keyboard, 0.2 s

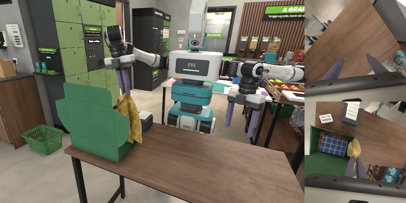R -116 243 723, 16 98 -7, 94 -18 -31, 10. L 383 365 624, -2 100 -5, 52 -4 -85, 90. Base. Camera 558, 1 36 93, 100 -2 0

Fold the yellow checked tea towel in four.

R> x5
